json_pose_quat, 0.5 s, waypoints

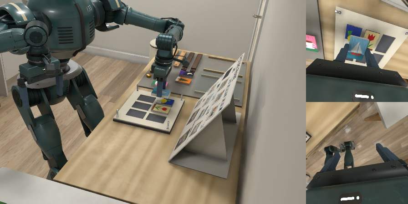R 327 -302 975, 0 -1 -100, 0 -100 1, 110. L 446 153 879, 0 1 -100, 41 -91 -1, 49. Base. Camera 1136 -782 1504, -53 68 -51, 76 64 7
{"right": {"position": [0.327, -0.302, 0.975], "rotation": [0.005, 1.000, 0.000, 0.001], "gripper": 0.110}, "left": {"position": [0.446, 0.153, 0.879], "rotation": [0.005, -0.977, -0.211, 0.001], "gripper": 0.049}, "base": [0.000, 0.000, 0.000]}

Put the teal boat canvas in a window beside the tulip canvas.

{"left": {"position": [0.502, 0.065, 0.864], "rotation": [0.000, -0.979, -0.203, -0.001], "gripper": 0.039}}
